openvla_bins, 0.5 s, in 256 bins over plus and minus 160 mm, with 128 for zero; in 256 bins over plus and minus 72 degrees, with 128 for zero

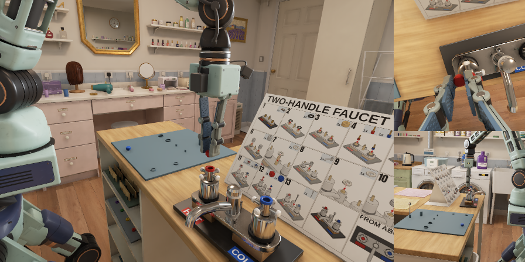R 31 34 520, -3 95 32, 64 26 -72, 17. Base. Camera 362, 3 -95 -31

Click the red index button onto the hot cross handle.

130 138 119 127 128 128 15 128 128 128
